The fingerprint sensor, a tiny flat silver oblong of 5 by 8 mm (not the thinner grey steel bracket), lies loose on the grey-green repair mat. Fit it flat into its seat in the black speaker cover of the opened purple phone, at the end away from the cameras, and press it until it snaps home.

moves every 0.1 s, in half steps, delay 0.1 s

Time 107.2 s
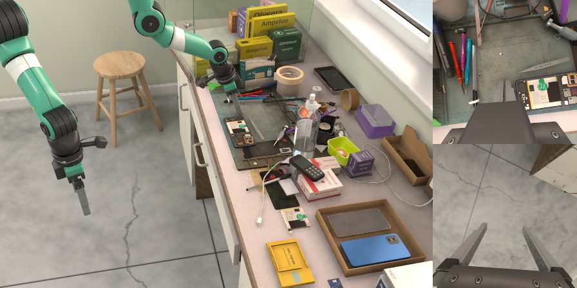C539 R420698437502600500548499412080e392588463 L528707551534594506516500401003e457615535

L481502502498494501500
L481502502
L483502501
L486502501
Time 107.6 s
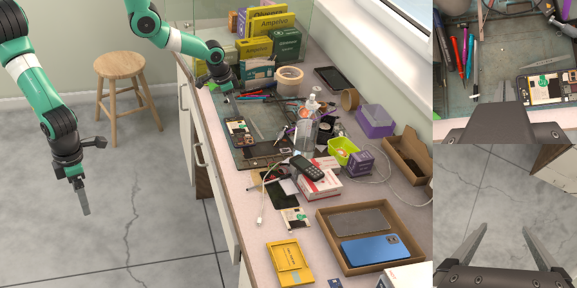C539 R420698437502600500548499412080e392588463 L525707551534594506518500402003e454616535

L490502500501498502500
hold
hold
hold
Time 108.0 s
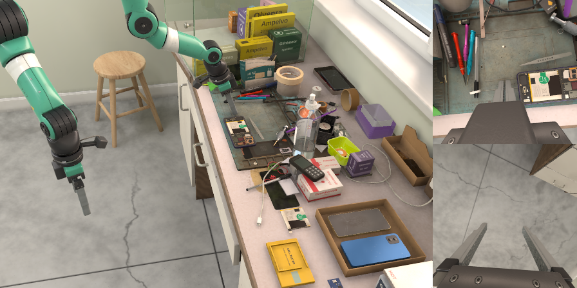C539 R420698437502600500548499412080e392588463 L524707551534594507519500402003e453616535

hold
L497494500499500498495
L499488498500500497500
L504488502500496497500
L511492504500492500500
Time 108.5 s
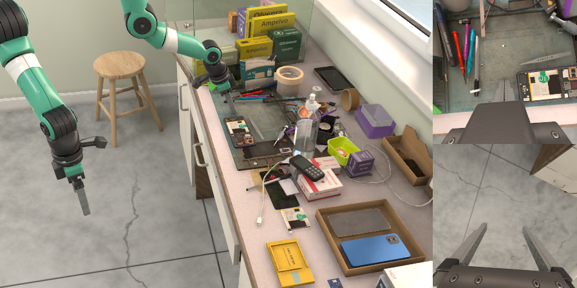C539 R420698437502600500548499412080e392588463 L523706551534594507519500402000e452616534

L519498508498482501500
L529500511498474504500
L535498513498464504500
L544494514499458506500
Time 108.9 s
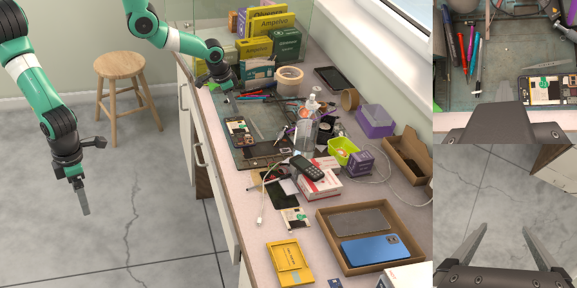C539 R420698437502600500548499412080e392588463 L526705553533594509529499404000e457615535

L547492514501456504500
L550488514502454503500
L550484514503454500500
L551478513503452498500
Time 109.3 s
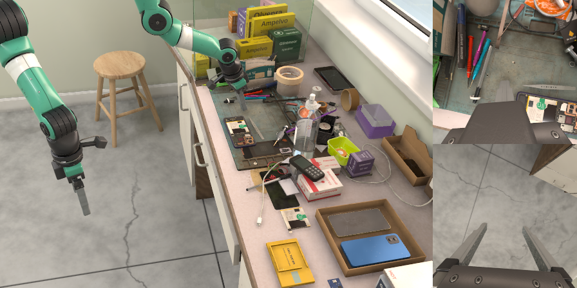C539 R420698437502600500548499412080e392588463 L534704555527595517552501415000e468613536

L550474512505452496500
L551470510503454495500
L549470507505456493500
L543470507505462493500
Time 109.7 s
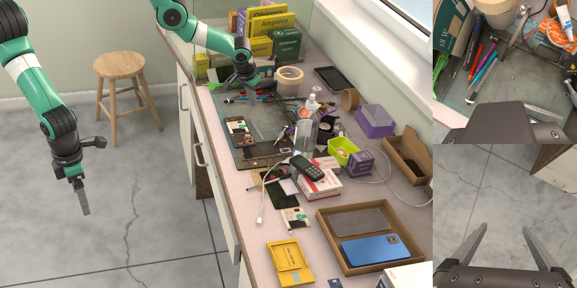C539 R420698437502600500548499412080e392588463 L542700557523594526573501432000e478608535

L532476502505470493500
L522482503503480495500
hold
L506496501
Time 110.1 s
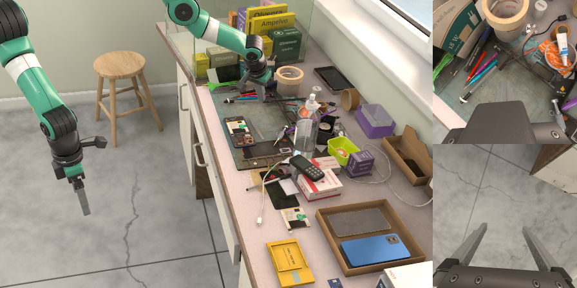C539 R420698437502600500548499412080e392588463 L547696558522592532583500444000e484605534

L502498499500498500500
hold
L500500500
hold
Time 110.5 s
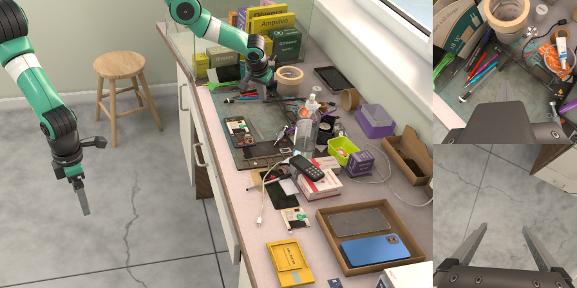C539 R420698437502600500548499412080e392588463 L548696558521592533584500446000e484605534

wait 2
R500504500e500506500 L500506500e500506500
R500518500e500518500 L500518500e500518500
R500536500e500536500 L500536500e500536500
R500548500e500548500 L500548500e499548498
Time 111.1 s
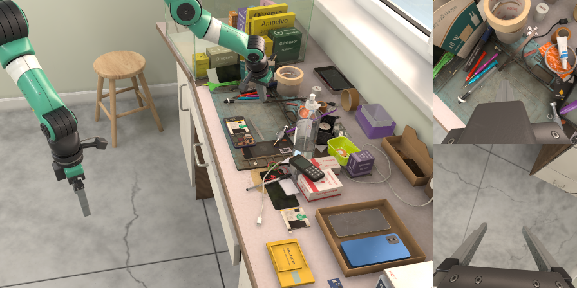C539 R420701437502600500548499412080e392590463 L548698558521592533584500446000e485607534

R500548500e502548499 L500548500e497550500
R500534500e502534499 L500534500e497538500
Re502518499
R500506500
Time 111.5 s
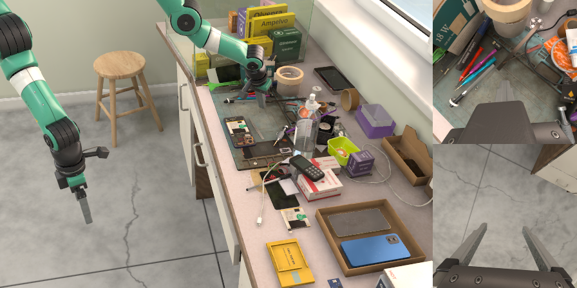C539 R420707437502600500548499412080e392597463 L548705558521592533584500446000e484614534

R500502500
hold
hold
hold
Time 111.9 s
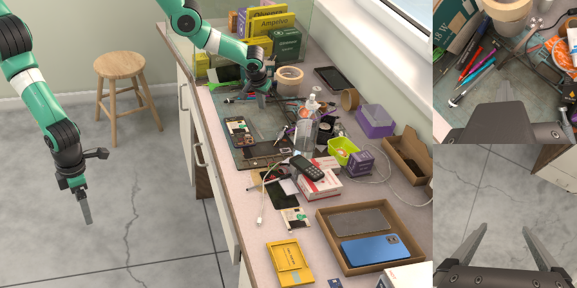C539 R420707437502600500548499412080e392597463 L548705558521592533584500446000e485614534

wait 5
L499502498497502502512
L496504495492504503500
L495506494488504507500
L495508494486502508500
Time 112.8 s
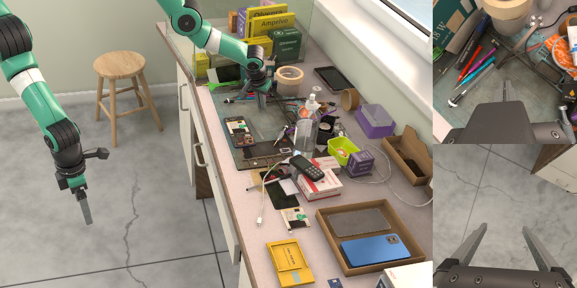C539 R420707437502600500548499412080e392597463 L547705557520593529583500444012e485614535

L496508495487502510500
L500506497491500507500
L499504498494500505500
hold
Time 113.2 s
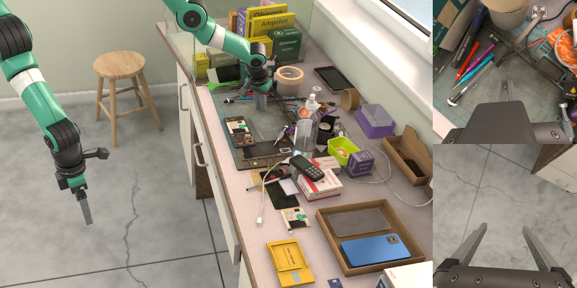C539 R420707437502600500548499412080e392597463 L547706556516596524583500444012e489611537

hold
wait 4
R500502500 L500502500
Re502502499 Le497506500
R500504500 L500504500
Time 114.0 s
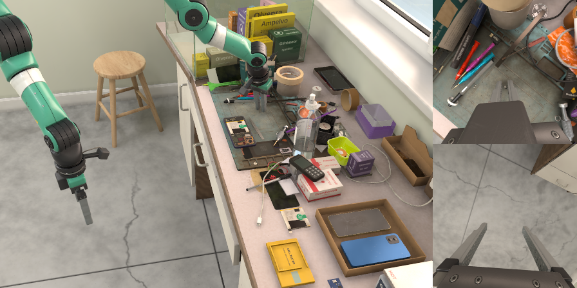C539 R420707437502600500548499412080e391598463 L547707556516596523583500444012e489611537

hold
hold
hold
hold
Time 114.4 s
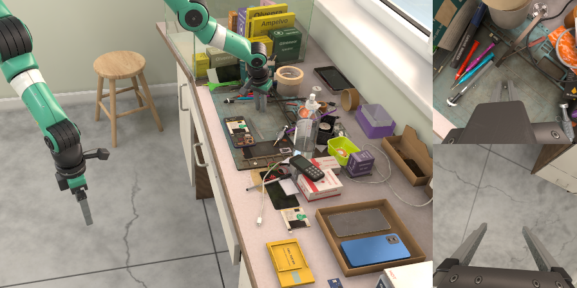C539 R420708437502600500548499412080e391598464 L547707556516596523583500444012e489611537

R500500500
hold
hold
hold
L500502500500500500495
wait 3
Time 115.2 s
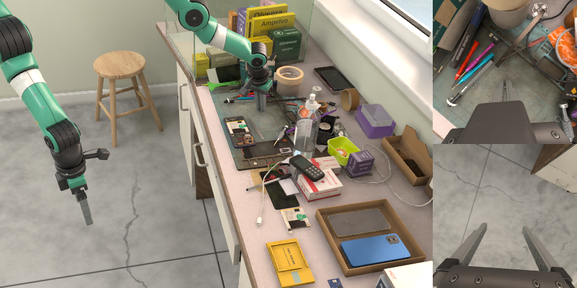C539 R420708437502600500548499412080e392598463 L547707556515596523583500444004e490611537

hold
hold
hold
hold
hold
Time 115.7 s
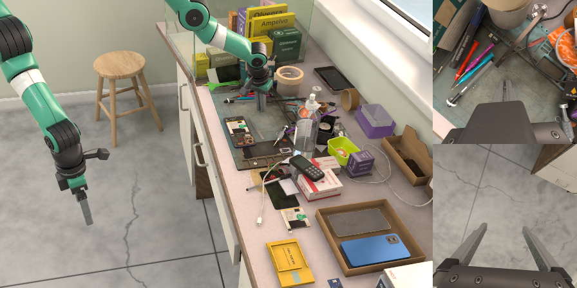C539 R420708437502600500548499412080e392598463 L547707556516596523583500444004e490611537

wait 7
L497500500
R500496500 L497498500
R500494500 L497496500e494500499
L500496500
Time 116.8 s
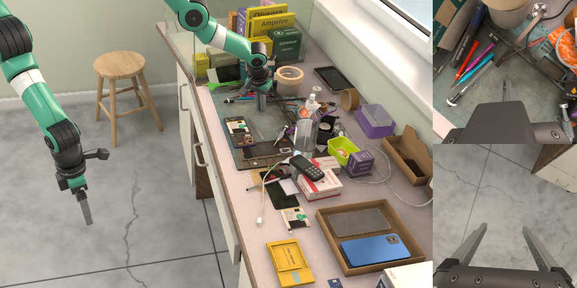C539 R420707437502600500548499412080e392597463 L547707556516596523583500444004e489611537

hold
hold
hold
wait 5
L500500500497494500508
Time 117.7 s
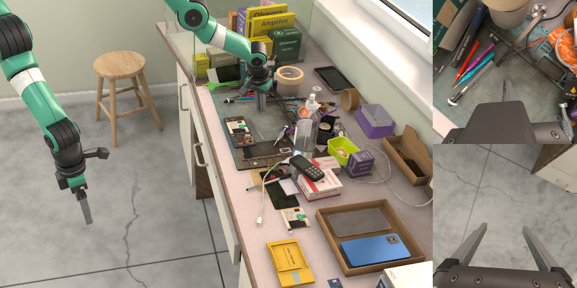C539 R420707437502600500548499412080e392597463 L547706556516596523583500444004e489611537

L499500498496490501500
hold
L500498500498494501500
hold
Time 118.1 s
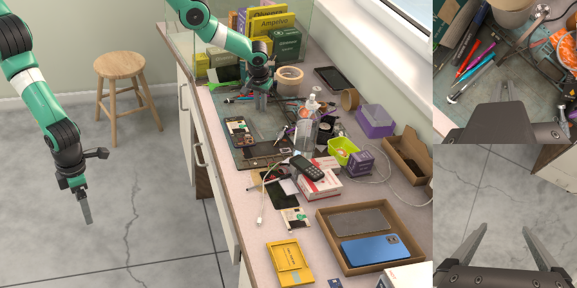C539 R420707437502600500548499412080e392597463 L547706556514597522585499448012e490610537

L500500500
hold
hold
hold
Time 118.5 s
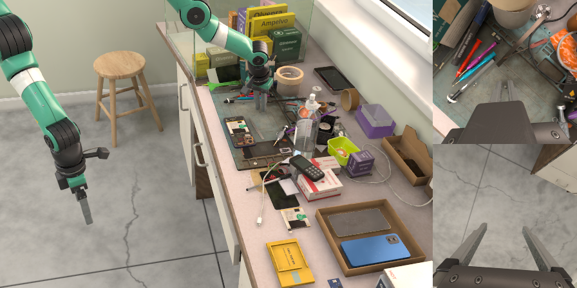C539 R420707437502600500548499412080e392597463 L547706556514597522586499448012e491609537

hold
hold
L499500498500500500496
L499502498
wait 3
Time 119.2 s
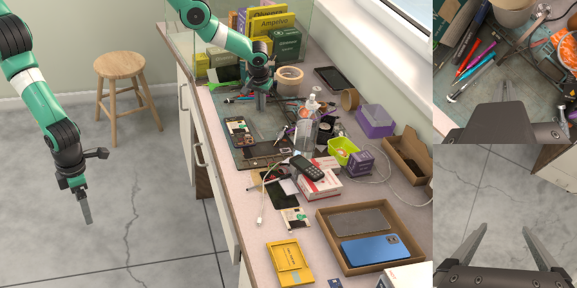C539 R420707437502600500548499412080e392597463 L547707556514597522586499448006e491609537

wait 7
R500502500 L500502500
R500504500e500504500 L500504500e500504500
hold
hold
hold
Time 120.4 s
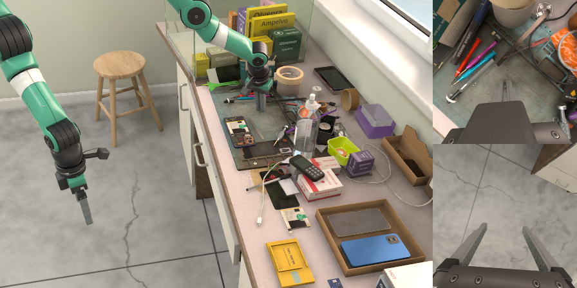C539 R420707437502600500548499412080e392597463 L547707556514597522586499448006e491610537

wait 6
L500500500500500500504
L500500500500500500504
L500500500500500500504
hold
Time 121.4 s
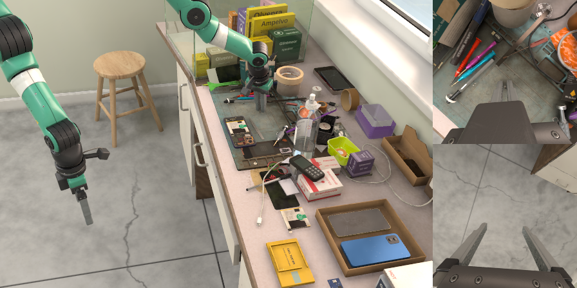C539 R420707437502600500548499412080e392597463 L547707556514597522586500448010e491610537

L500500500500500500497
hold
hold
hold
L500500500500500500497
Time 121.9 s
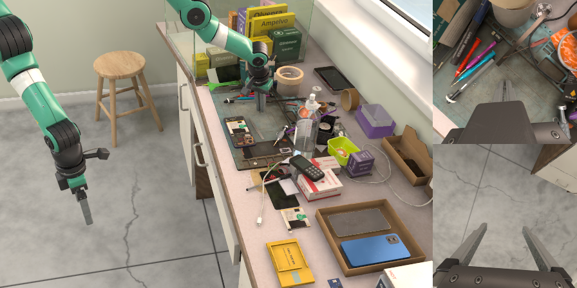C539 R420707437502600500548499412080e392597463 L547707556514597522586500448004e491610537

hold
L489508499500500503507
hold
hold
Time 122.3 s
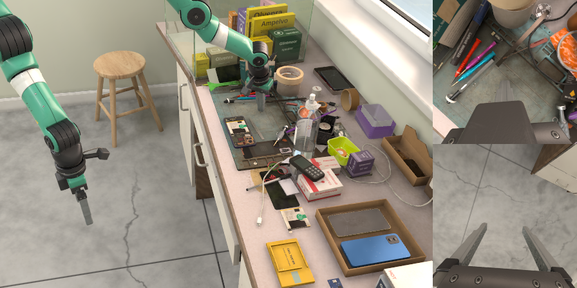C539 R420707437502600500548499412080e392597463 L547707556514597522586500448004e491610537

L499502498
hold
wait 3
R499498498 L499500498
R499490498e500490500 L499492498e497492500
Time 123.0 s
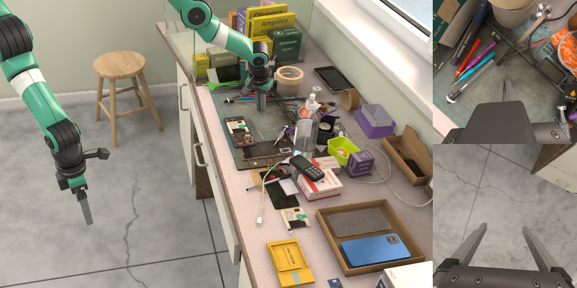C539 R420707438502600500548499412080e392597463 L547707556514597522586500448004e491610537

R499482498e500482500 L499484498e497484500
R500480500e498480501 L500480500e500478500
Re498486501 L500486500e500484500
R498494501 Le500492500
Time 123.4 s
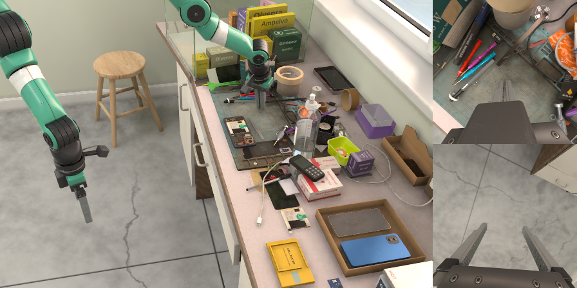C539 R420705437502600500548499412080e392594463 L547704556514597522586500448004e491607537

hold
hold
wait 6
L500500500500500500495
hold
